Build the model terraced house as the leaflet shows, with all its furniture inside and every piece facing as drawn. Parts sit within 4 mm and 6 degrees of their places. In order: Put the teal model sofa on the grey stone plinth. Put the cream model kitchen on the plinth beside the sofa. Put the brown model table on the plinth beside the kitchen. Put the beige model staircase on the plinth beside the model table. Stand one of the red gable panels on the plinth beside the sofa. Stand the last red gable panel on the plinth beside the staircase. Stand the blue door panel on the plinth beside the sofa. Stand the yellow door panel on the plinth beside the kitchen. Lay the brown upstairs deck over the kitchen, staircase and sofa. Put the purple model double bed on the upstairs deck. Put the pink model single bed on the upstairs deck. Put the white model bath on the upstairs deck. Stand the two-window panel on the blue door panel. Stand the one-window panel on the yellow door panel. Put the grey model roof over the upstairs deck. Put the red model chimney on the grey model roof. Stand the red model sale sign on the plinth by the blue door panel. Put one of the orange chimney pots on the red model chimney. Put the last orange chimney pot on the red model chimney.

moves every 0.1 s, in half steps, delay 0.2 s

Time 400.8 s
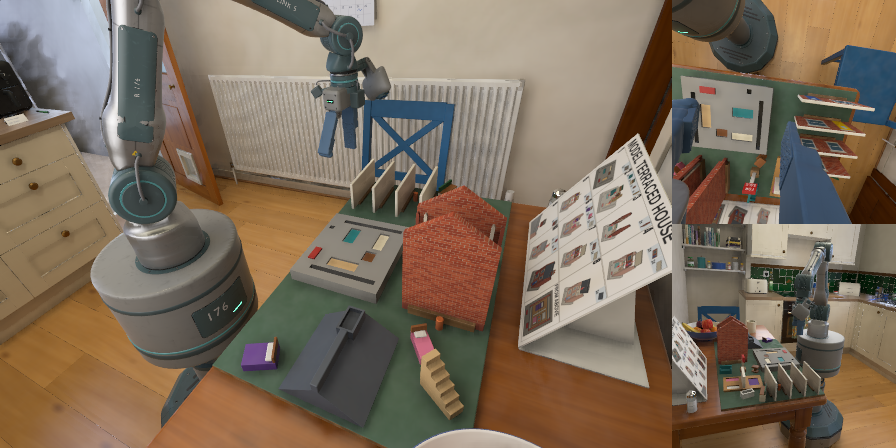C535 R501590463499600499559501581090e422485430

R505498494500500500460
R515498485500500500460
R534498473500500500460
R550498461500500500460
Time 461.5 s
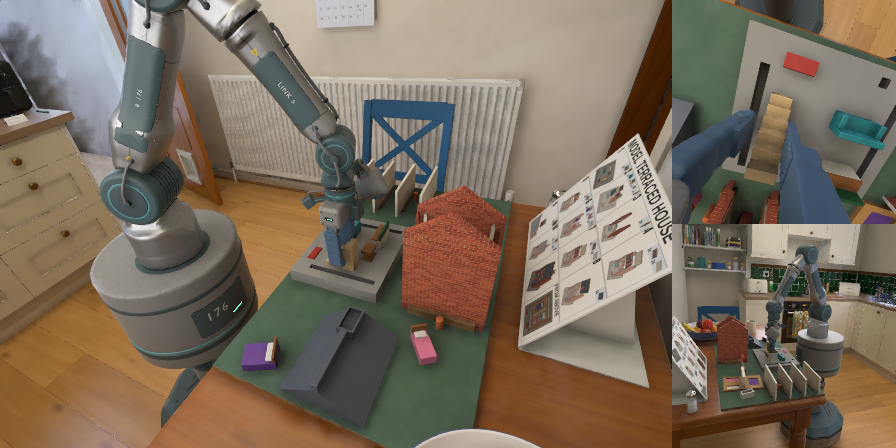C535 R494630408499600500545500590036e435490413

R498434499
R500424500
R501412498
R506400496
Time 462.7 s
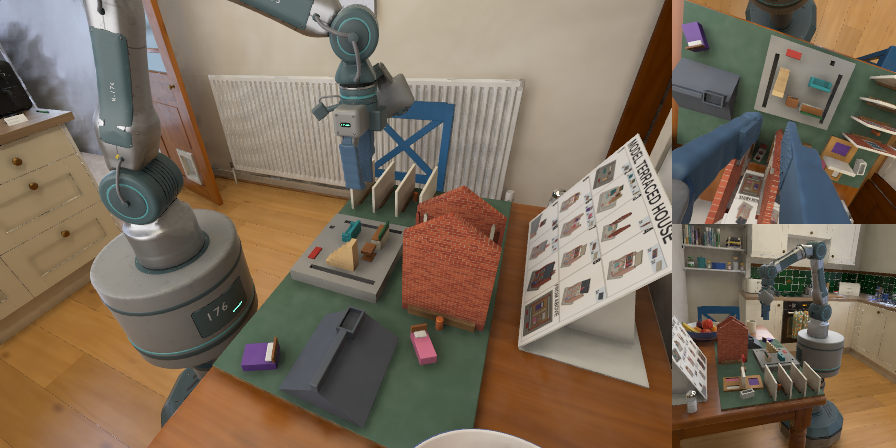C535 R511580402499600499545501589028e424485412

R599486465
R595494468
R588500469
R576500472
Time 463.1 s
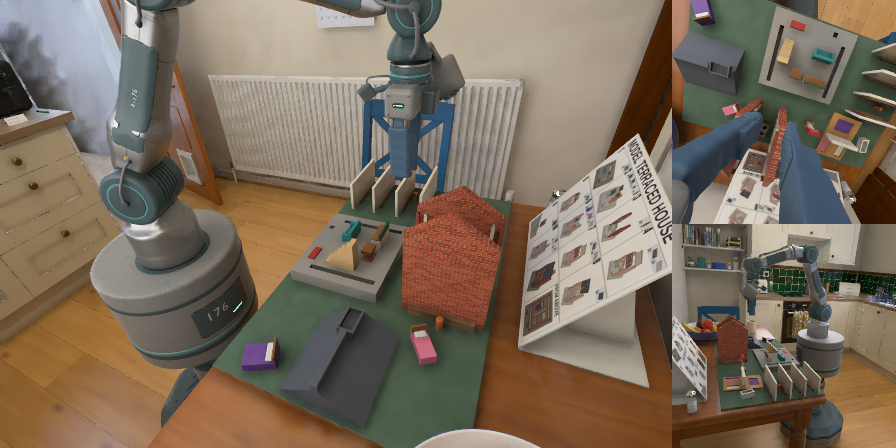C535 R531575396498600500545501589028e442494409

R563500477
R547502484
R529506489
R513508495
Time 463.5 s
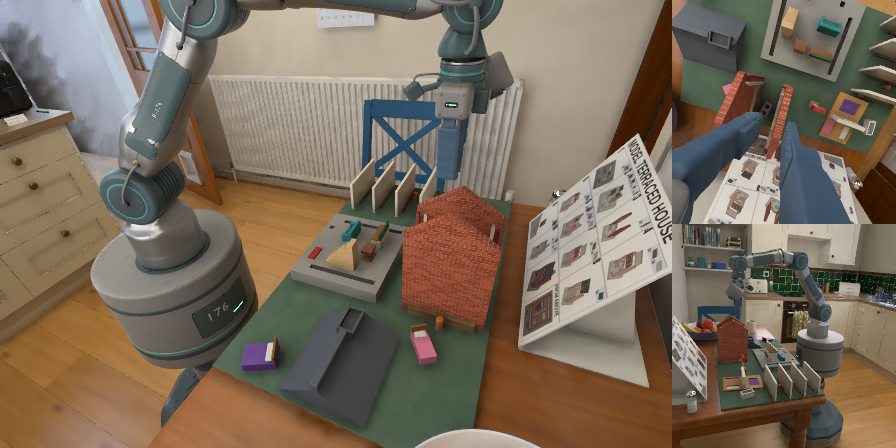C535 R547575391498600500545501589028e455503406

R503506499
R498504499
hold
R498498499
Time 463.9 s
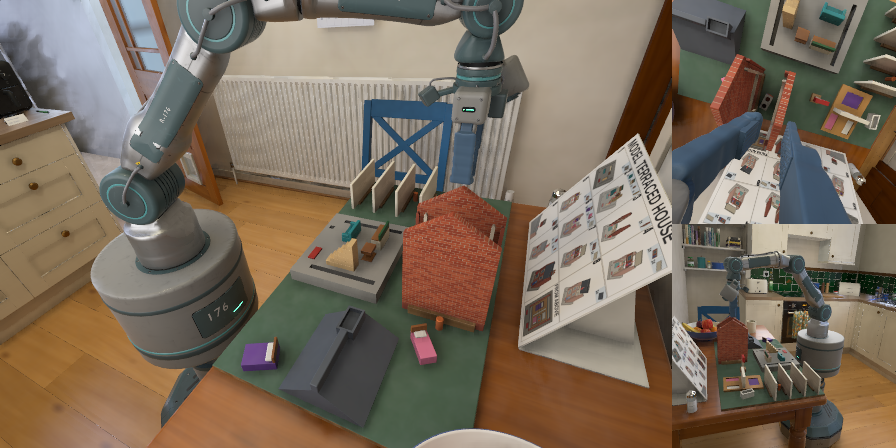C535 R550577390499600499545501589028e457505405

hold
hold
hold
R496502500
R498508499
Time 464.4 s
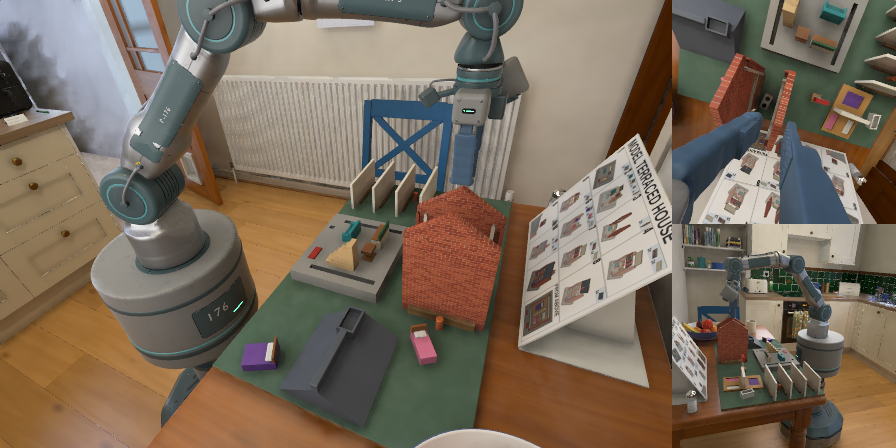C535 R550578390499600499545501589028e457505405

R498520499
R498530499
R496536498
R496538498
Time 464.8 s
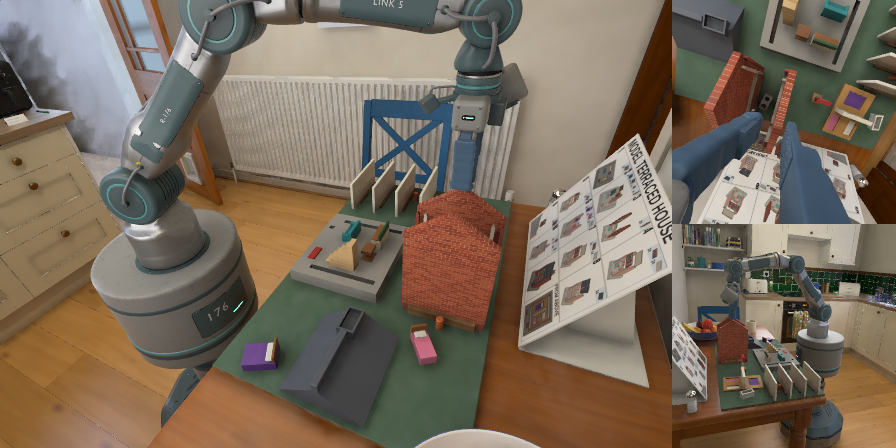C535 R550582390499600499545501589028e458506405

R496538498
R496534498
R496522498
R495512498
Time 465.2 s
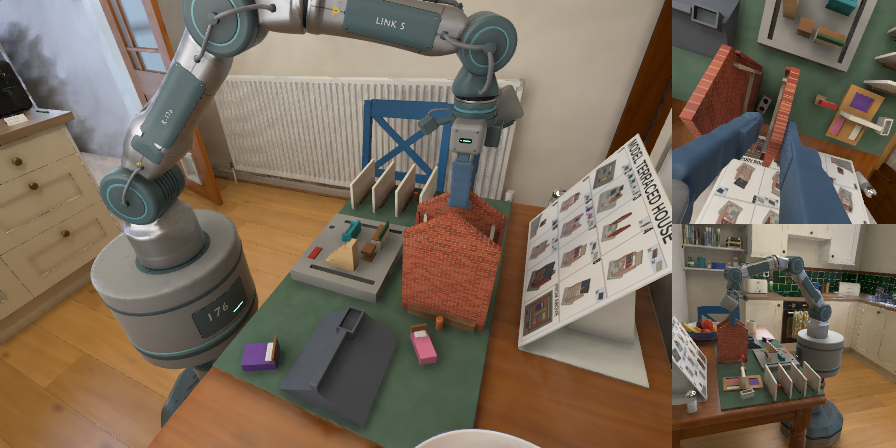C535 R550591389499600499545501589028e459507405

R496504498
hold
hold
R497496501499500502478
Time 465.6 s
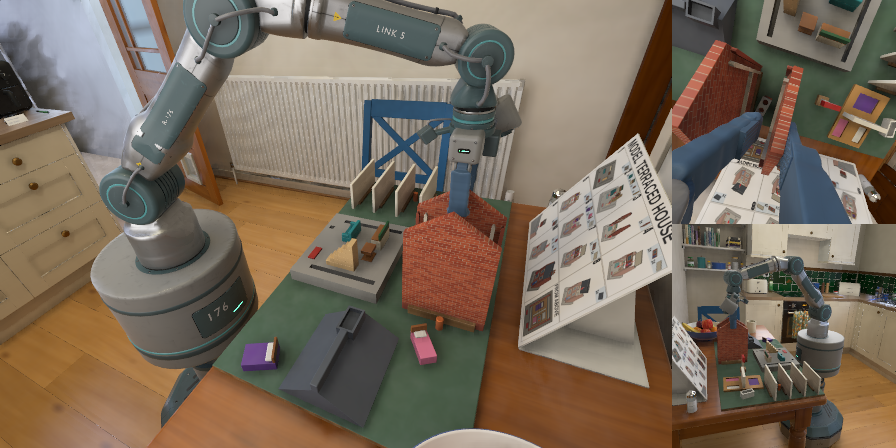C535 R550593389499600499545501589028e459507405

hold
hold
hold
hold
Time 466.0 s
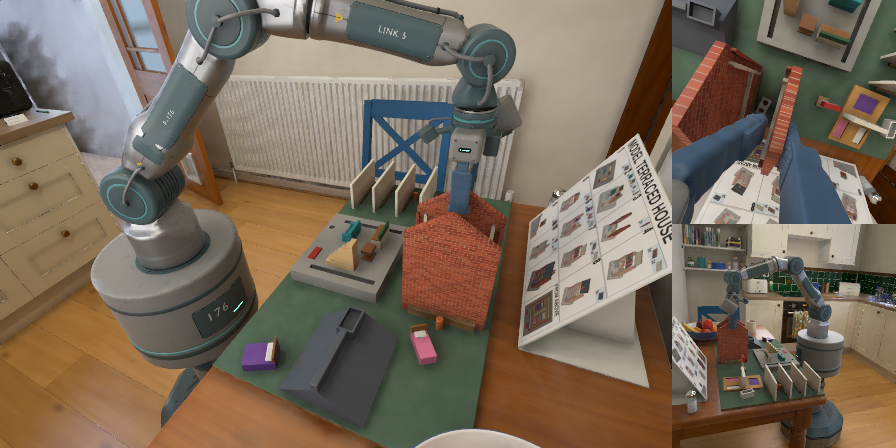C535 R550593389498600499545502589011e459507405

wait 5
R496496498
hold
hold
R496486498
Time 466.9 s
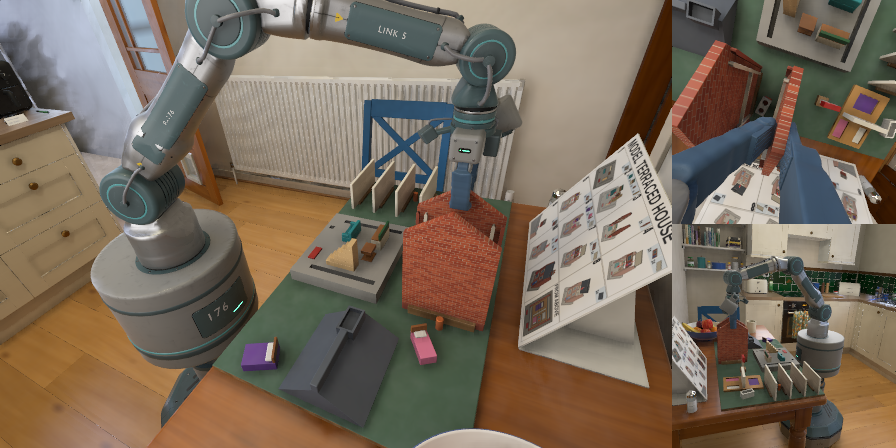C535 R550593389498600499545501589011e459507405

R496474498
R496452498
R493432501
R485416513498498499500
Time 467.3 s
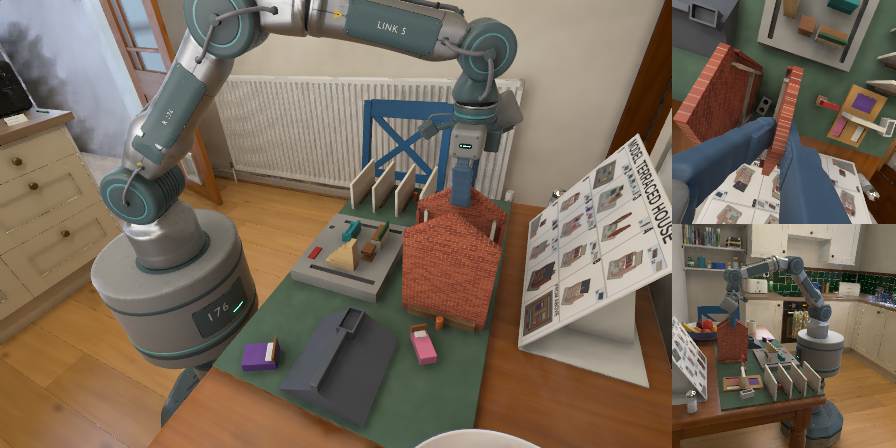C535 R550588389498600500545501589011e458507405

R475414532
R459428554
R447448570
R438468580
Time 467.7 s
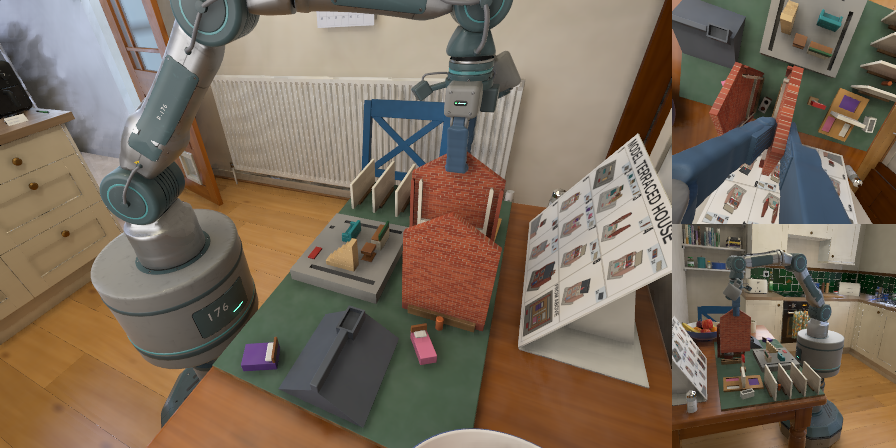C535 R545572395499600499544502590011e452500408

R437482583
R437492583
R436496585502500501500
R436496585
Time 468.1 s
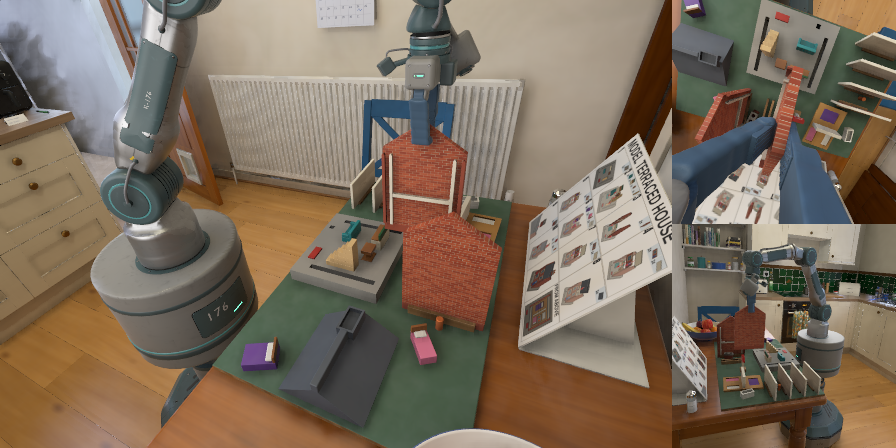C535 R533568413499600498544502590011e439491415

R436496585
R437502583
R440510576
R453528560
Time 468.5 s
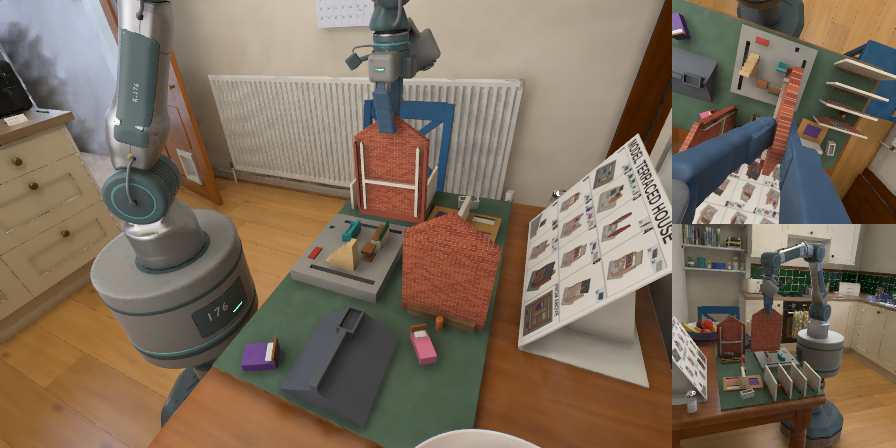C535 R519569431499600498544502590011e427486421

R469542541
R482548521
R490542507
R496530500
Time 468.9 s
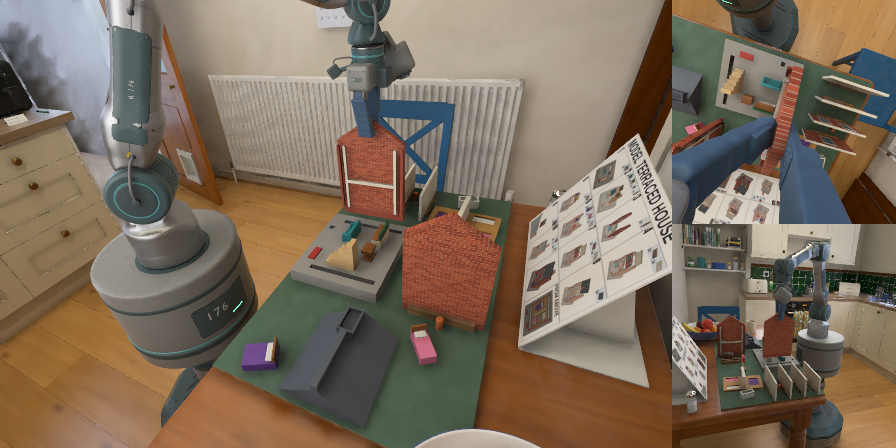C535 R512578440499600499544502590011e424485423

R498516499
R498508499
R498504499
hold
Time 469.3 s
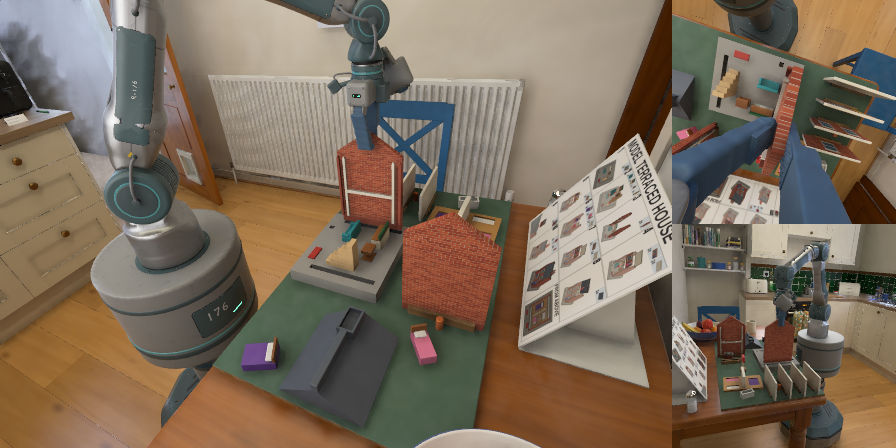C535 R512583440499600499544502590011e425486423

R496496500
hold
hold
hold
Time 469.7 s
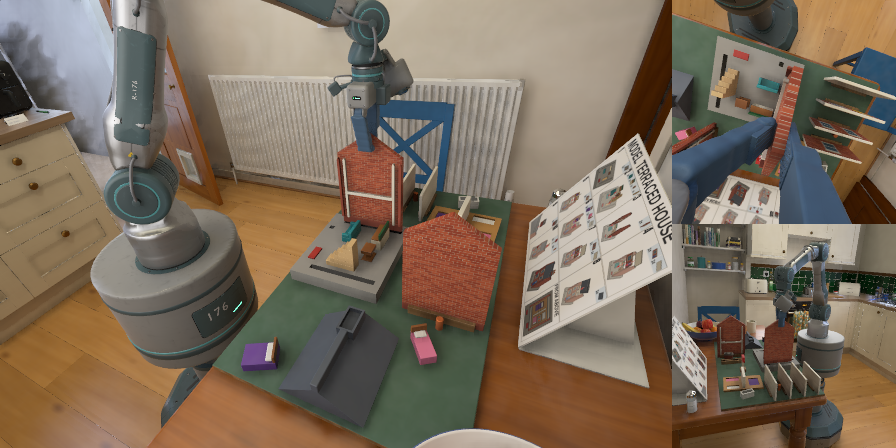C535 R512583440499600499544502590011e425486423

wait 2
R498498499500502500500
R498502499
R498504499
R496504500503500499500
R496504500
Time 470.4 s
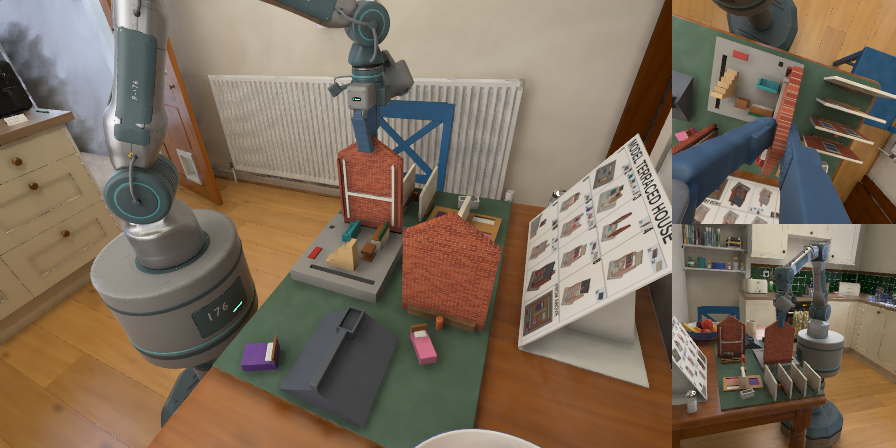C535 R512585440498600499545502589011e426486424

R496506498500500500500
R498506499
R497506501
hold
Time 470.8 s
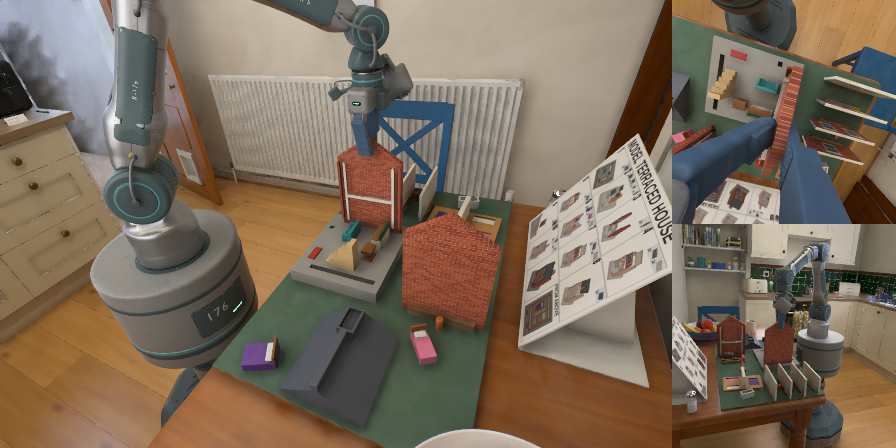C535 R512587440498600500545501589011e427486423

hold
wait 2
R498498499
R498502499
R498506499
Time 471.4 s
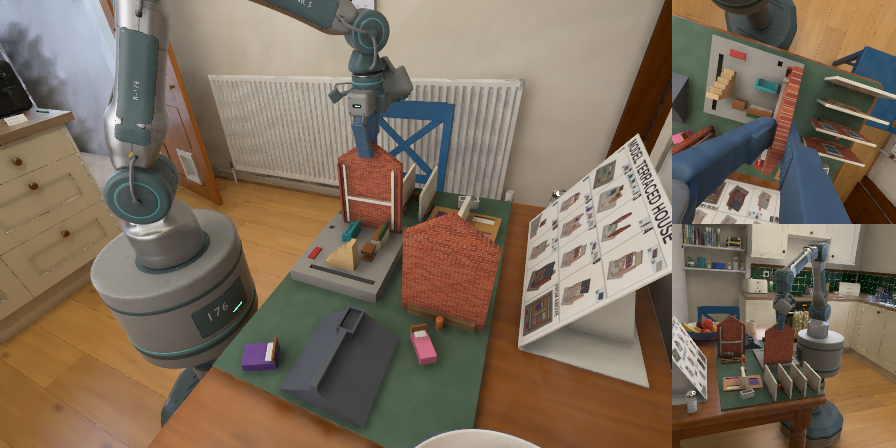C535 R512587440499600500545501589011e427486424

R496508498
R496508498
R497506501
hold
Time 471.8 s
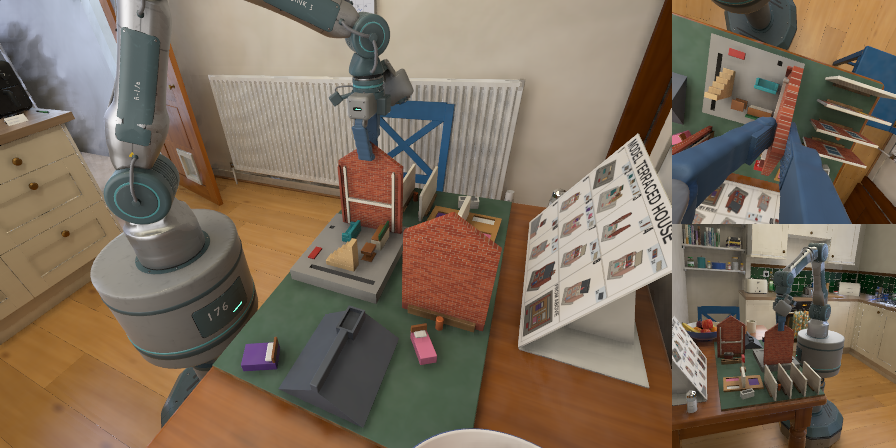C535 R512589440499600500545501589011e428486424

hold
R496498498
hold
hold
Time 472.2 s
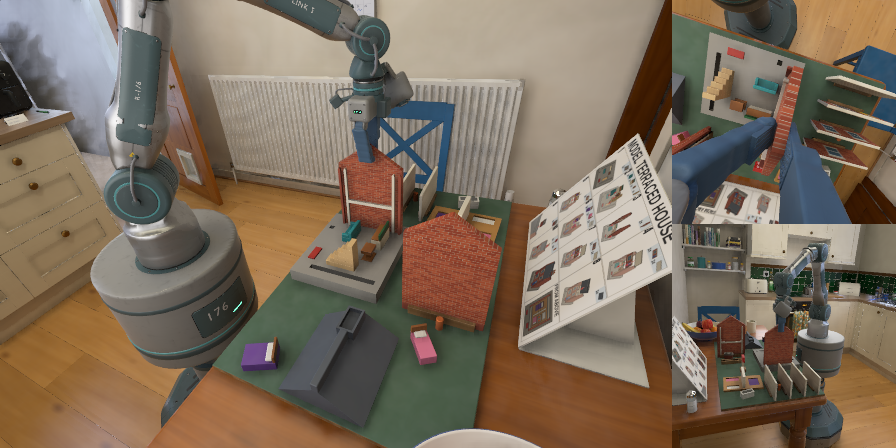C535 R512590441498600500545501589011e428487424

hold
R496498498500500500515
R496498498500500500509
hold
R497498501
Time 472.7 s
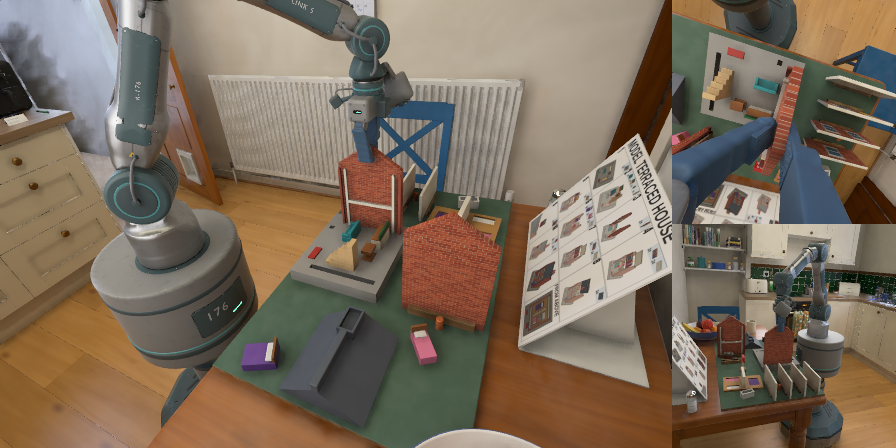C535 R512590440499600500545501589011e428487424

hold
hold
R497492501
R499482502
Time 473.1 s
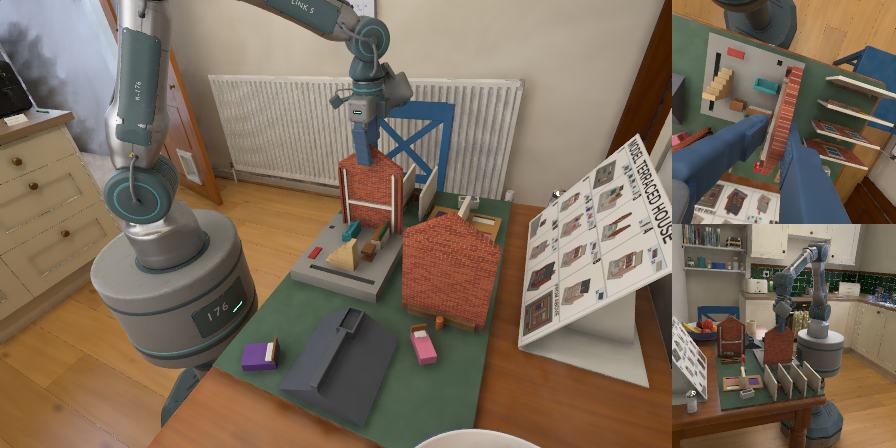C535 R512590440498600500545501589020e428487424

R499466502
R499446502
R499430497
R501422487
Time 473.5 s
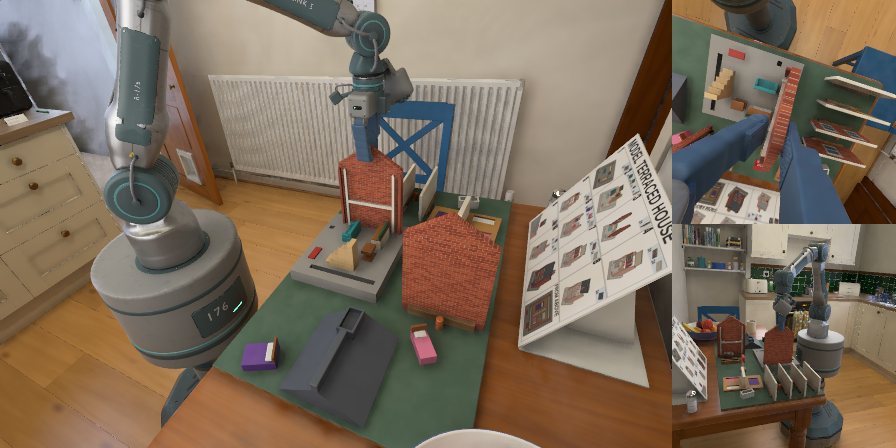C535 R512586441498600500545501589020e426486424

R510438463
R524468427
R534492404
R537498396
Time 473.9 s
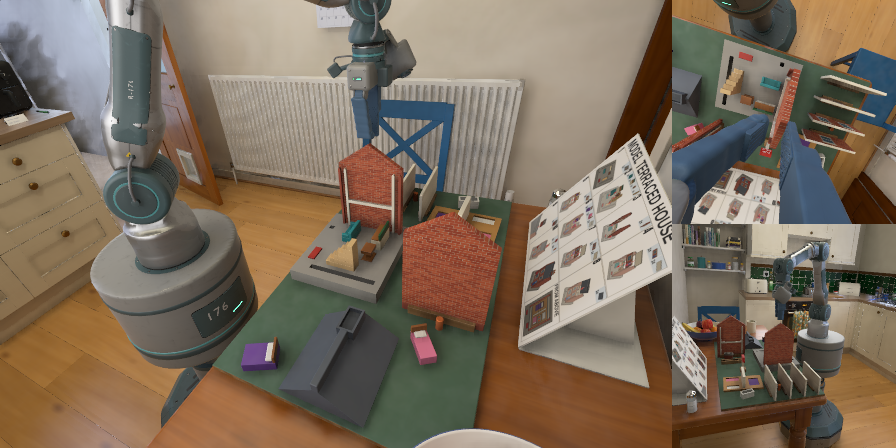C535 R514572436499600500545501589020e425485421

R535498397498500499508
R535498397
R535498397
R535498397
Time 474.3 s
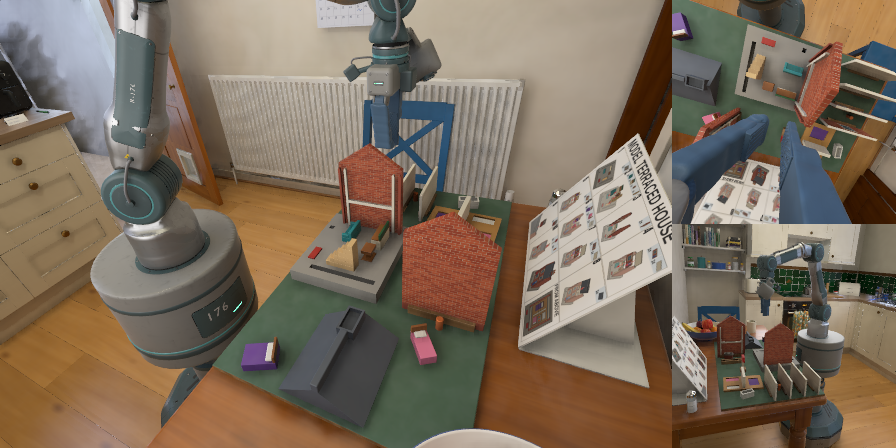C535 R523572414498600500545500589020e432488415

R535498397
R535498397
R533498401
R531498406
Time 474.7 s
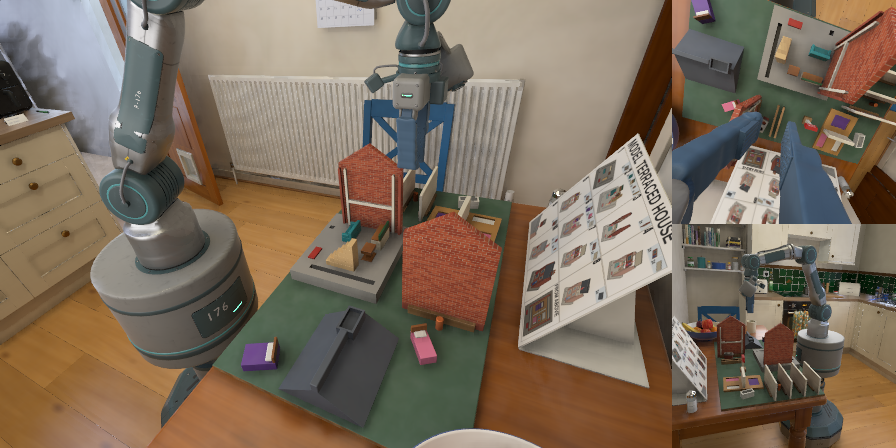C535 R531572392498600500545500589028e441493407

R527500420
R520506435
R513514456
R506520476
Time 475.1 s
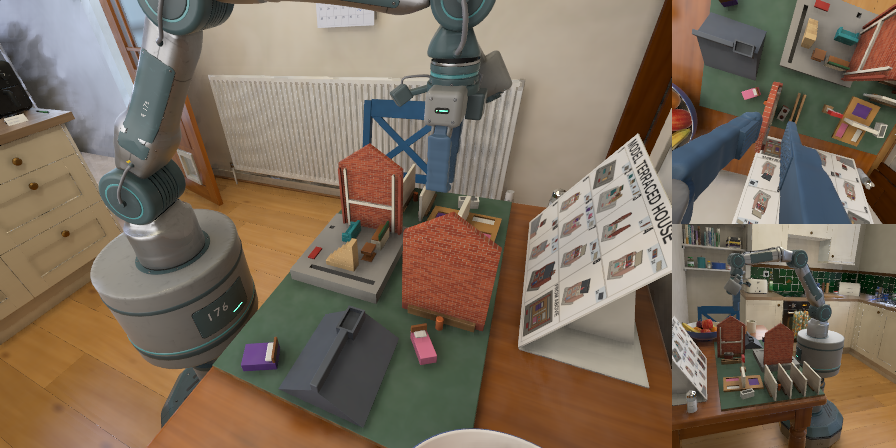C535 R538573374498600500545500589028e449500399

R501520492
R498512499
R496506498498500499500
hold
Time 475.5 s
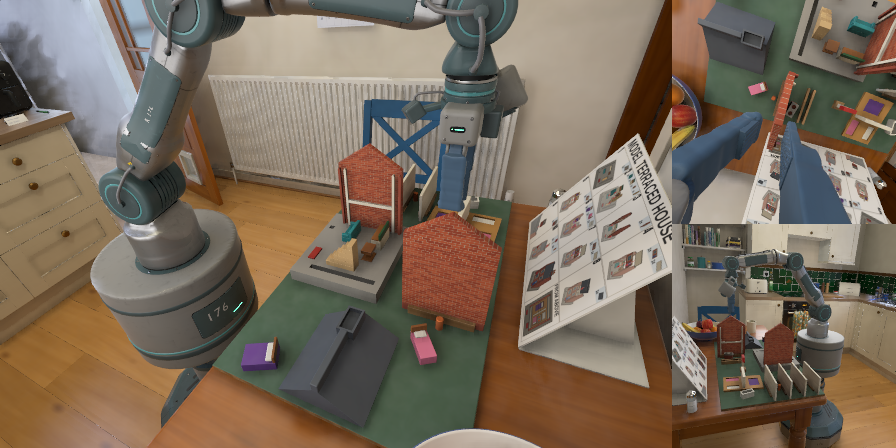C535 R540577369498600500545501589028e451501397

hold
R497496501
hold
hold
hold
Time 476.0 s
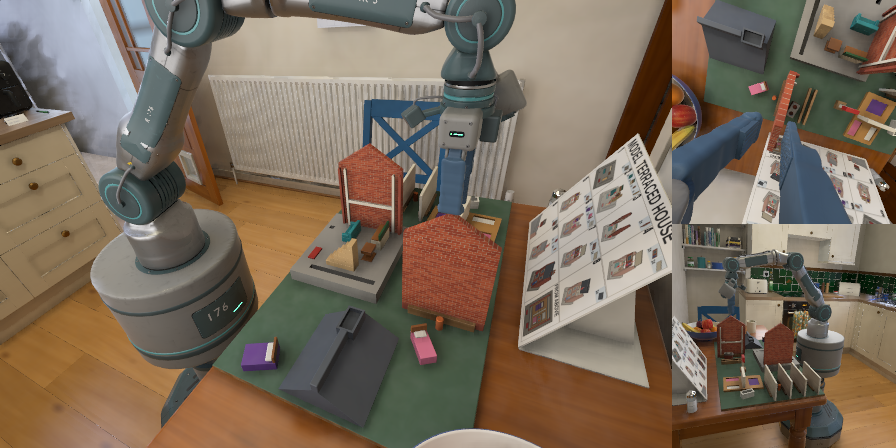C535 R540577369499600499545501589028e450501398

R498502499
R498510499
R497520501500498500500
R496530500
R496536500
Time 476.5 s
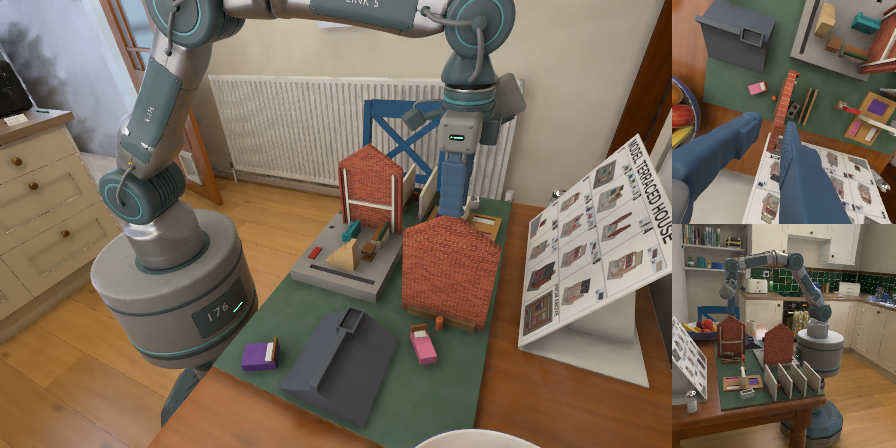C535 R540580369499600499544501590028e451501398

R496540498
R496538498
R495534498
R496522498
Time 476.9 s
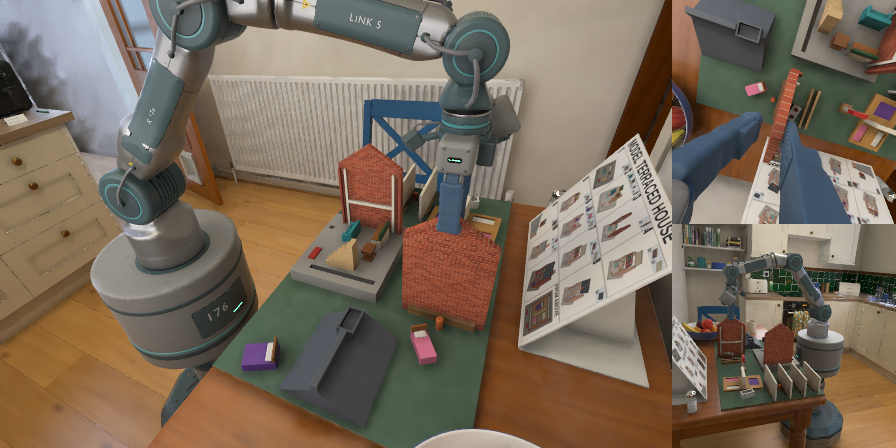C535 R540589369498600499544501590028e452503397

R496512498
R496504498
R496500498
hold
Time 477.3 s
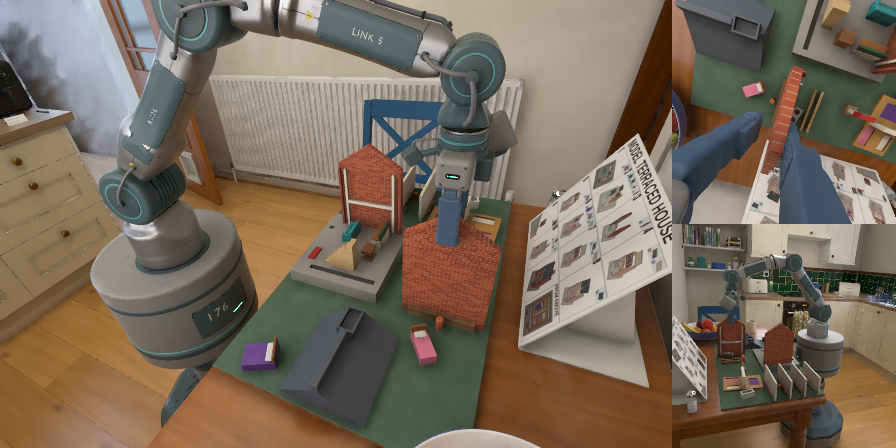C535 R540593369499600499544501590028e453503397

R498498499500500500478
hold
hold
hold
R496496500
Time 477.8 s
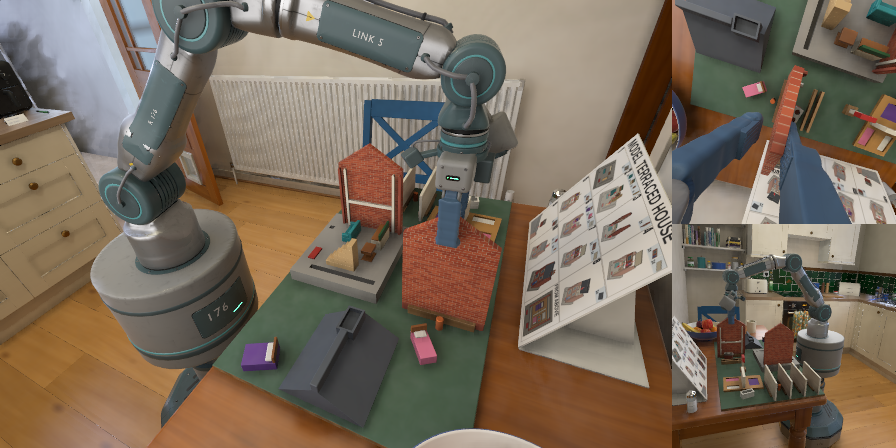C535 R540593369498600499544501590012e453503397

hold
hold
hold
R497486501
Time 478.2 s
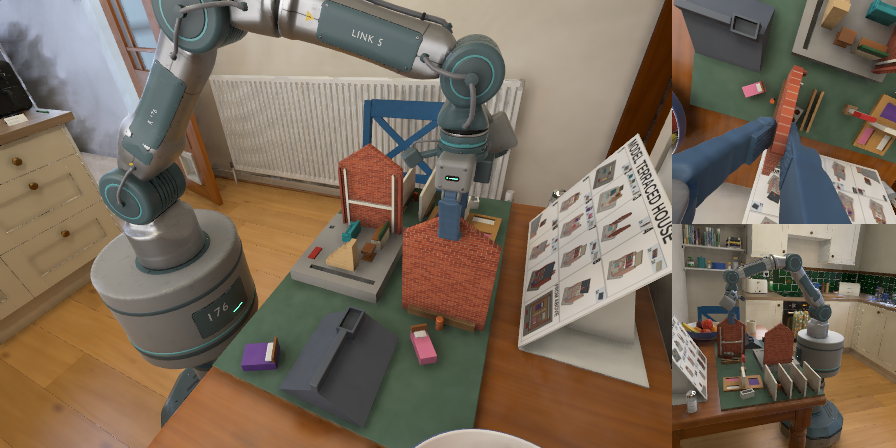C535 R540593369499600500544501590011e453503397

R497474501
R496452498
R494432499
R481414509
R464412521
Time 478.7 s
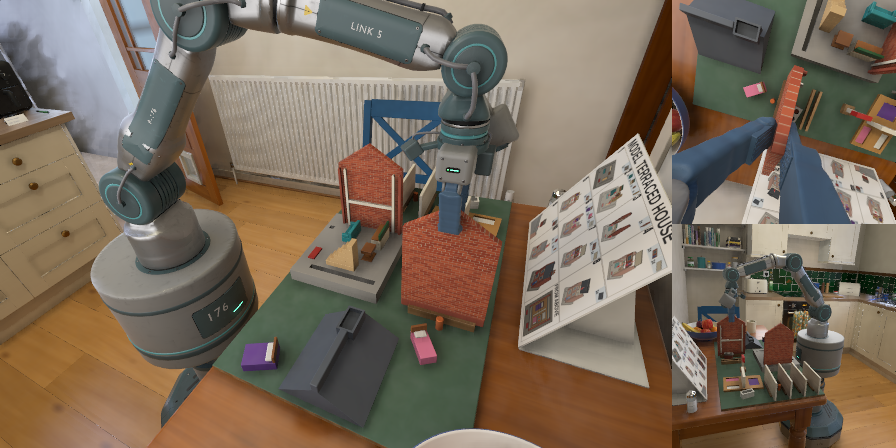C535 R540587369498600500544501590011e451502397

R442428533
R424450543
R414470551
R408482553
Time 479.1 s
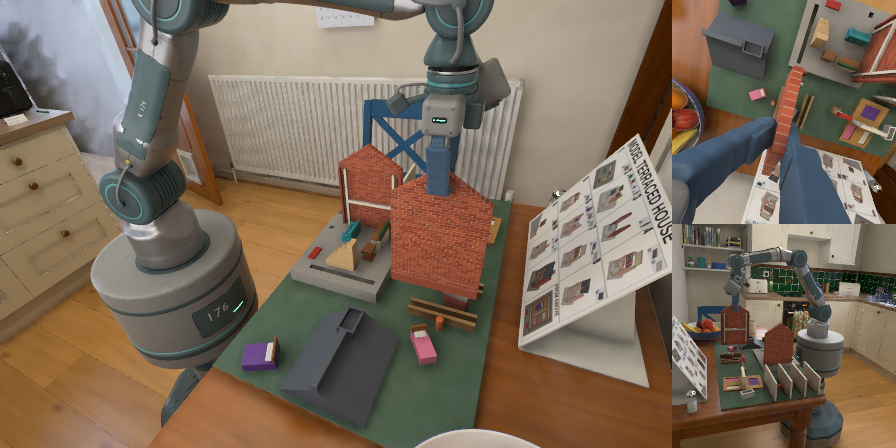C535 R531571374499600499544501590011e439492402

R407490551
R409494552
R408502553
R412508551
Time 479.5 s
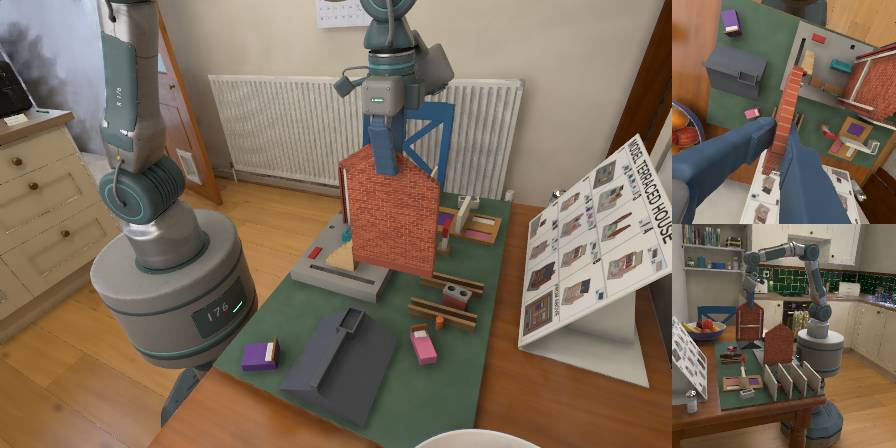C535 R512568385499600499544501590011e420484409

R421520544
R436534535
R458544525
R476544515
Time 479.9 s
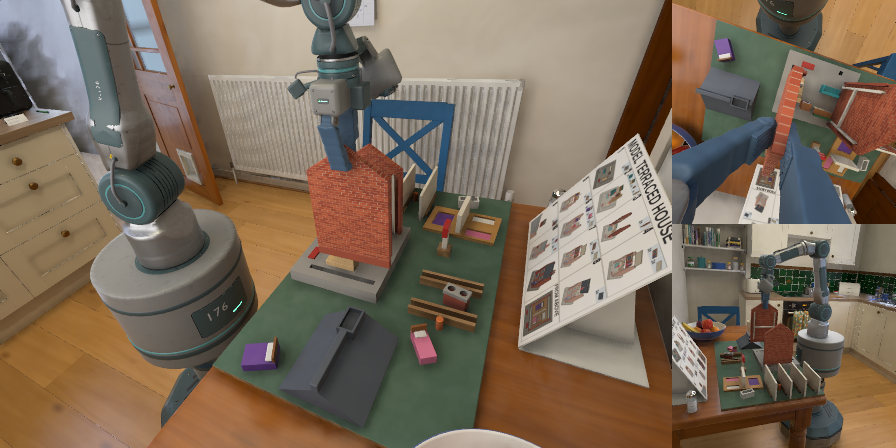C535 R495572395499600499544501590011e405480413

R489536506
R493526501
R496514500
R497506501
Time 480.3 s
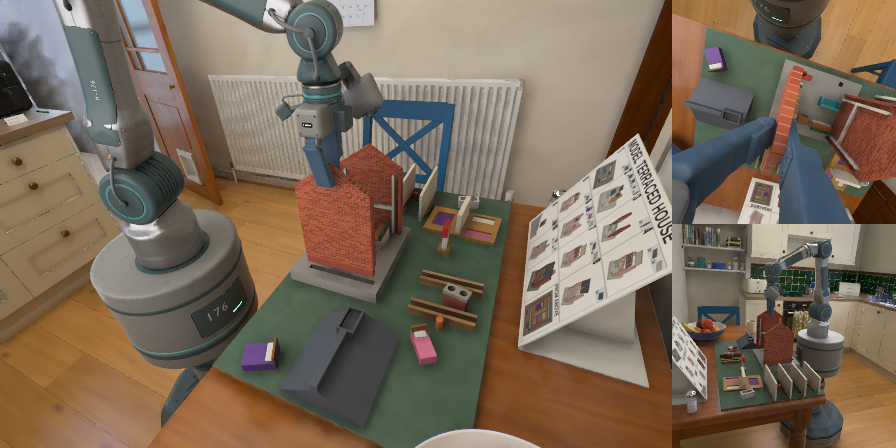C535 R491581398498600499544501590011e405480413

hold
hold
hold
hold
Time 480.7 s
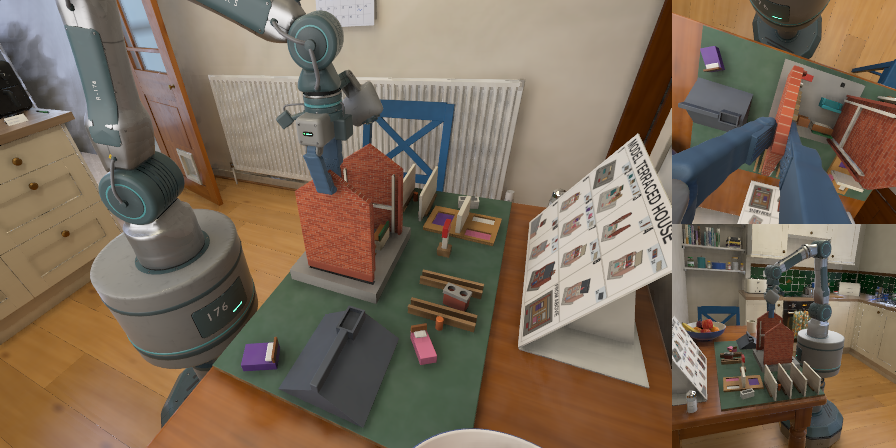C535 R491583398499600499544501590011e406480413

R498496499
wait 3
R498500499500502500500
R498502499503502499500
R497504501
R496504500
R497506501
